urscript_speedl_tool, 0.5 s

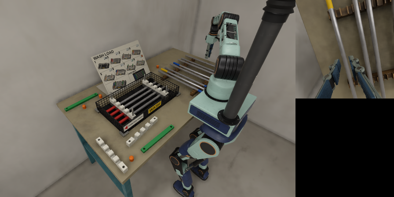R 522 645 1318, 0 100 0, -70 0 -71, 27. Base. Camera 752, -1 65 76, 100 1 0

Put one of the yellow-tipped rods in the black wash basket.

speedl(in_tool([0.003, -0.008, 0.099, 0.00, 0.00, 0.02]), a=5)
rq_move(204)
set_base([0.000, 0.000, 0.000])
